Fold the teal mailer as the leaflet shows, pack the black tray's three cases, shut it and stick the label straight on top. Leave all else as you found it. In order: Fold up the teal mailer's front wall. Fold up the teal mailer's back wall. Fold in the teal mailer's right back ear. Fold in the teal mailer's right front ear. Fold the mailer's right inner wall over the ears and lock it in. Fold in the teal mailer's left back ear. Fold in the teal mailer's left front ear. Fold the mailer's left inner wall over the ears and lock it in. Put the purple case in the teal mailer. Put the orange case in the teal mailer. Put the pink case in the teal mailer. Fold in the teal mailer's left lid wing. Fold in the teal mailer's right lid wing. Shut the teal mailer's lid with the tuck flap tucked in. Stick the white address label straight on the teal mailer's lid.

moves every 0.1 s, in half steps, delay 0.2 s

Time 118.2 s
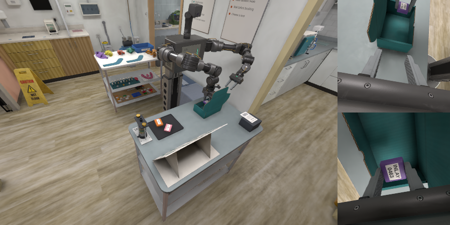C541 R591686497500600500556500417042e540591479 L640665526438567459445500583048e694606616

R510584502
R502586498e510574502 Le500498500
R498576500
R498554500
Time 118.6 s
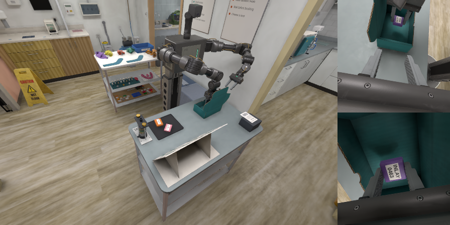C541 R595701498500600500556500417042e544602481 L640665525438567459445500583048e694607616

R500534500
R500520500500500500510
R500512500
hold
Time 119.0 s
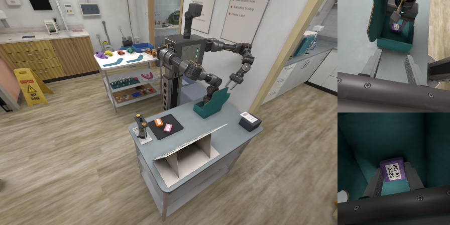C541 R595708499500600500556500417042e545608481 L640665526438567459445500583048e694607616

hold
hold
hold
R500464500
R500430500
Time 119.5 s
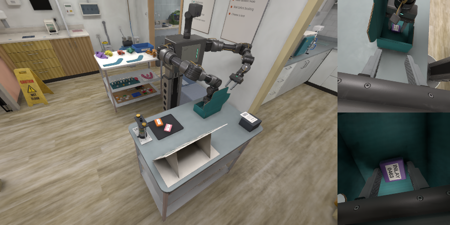C541 R595710498500600500556500417052e545609481 L640665526438567459445500583048e694607616

R500404500
R494404502500500500537
R478414493
R455432481e455444479
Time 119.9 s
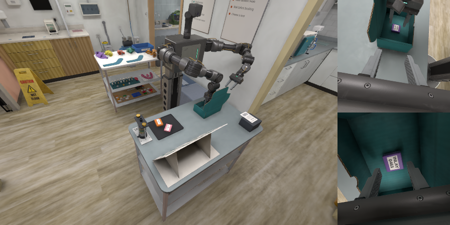C541 R595694499501600500556499417053e543599480 L639665526438567459445500583048e694607616

R433462472500502502500
R417484467
R403498461500504500500
R395500457500506500500
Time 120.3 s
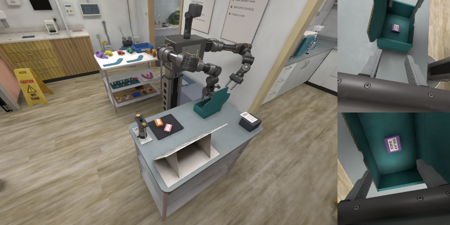C541 R586685495500600499555499417089e536591476 L640665526438567459445500583048e694607616

R388500454500508500500e393494465
R386500454502510502500e387494470
R386500454500510500500e381496476
R386502456500510500500e383500484
